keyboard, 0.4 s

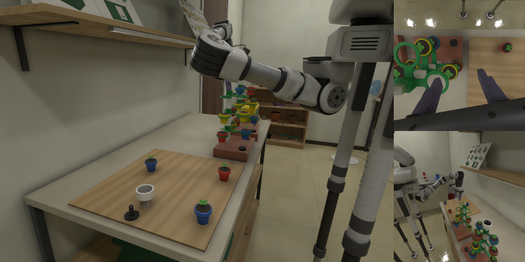R 136 102 944, 16 99 -2, -16 1 -99, 62. Base. Camera 434, 0 30 95, 100 -1 0

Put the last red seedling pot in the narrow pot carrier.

> a10 f70 s63 q5 l2
